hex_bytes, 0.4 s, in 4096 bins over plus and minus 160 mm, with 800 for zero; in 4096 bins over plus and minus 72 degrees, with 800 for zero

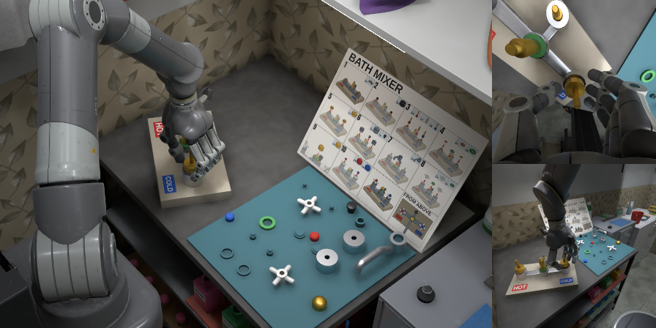R -127 1246 1265, 4 100 -3, 82 -5 -57, 44, tips 0 -35 176, 30 33 178, 0 32 178, -30 32 178. Base. Camera 1343, 0 71 71, 100 0 0

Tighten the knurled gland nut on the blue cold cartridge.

800800800800800800DD48008147FF8007948018008187FD80078A7FC800800800
